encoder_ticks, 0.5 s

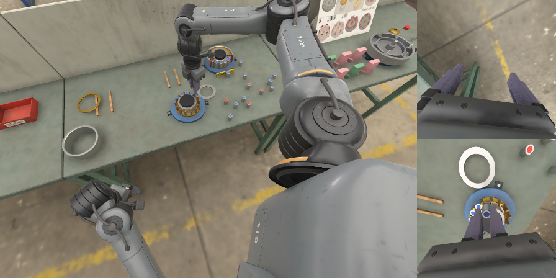R joints 87 81 -99 85 -78 1 33, 401 -589 115, 0 0 -100, -88 48 0, 18. L joints 22 -10 -37 90 13 -115 26, 462 -35 85, 0 0 -100, 0 100 0, 94. Torso joints 447. Base. Head -73 64. Camera 178 -59 739, 12 -42 -90, -96 -29 0
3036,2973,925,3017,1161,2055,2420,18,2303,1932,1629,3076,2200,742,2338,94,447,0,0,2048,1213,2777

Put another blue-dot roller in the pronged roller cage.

3016,2969,919,3013,1186,2055,2418,9,2303,1932,1629,3076,2200,742,2338,94,447,0,0,2048,1213,2777
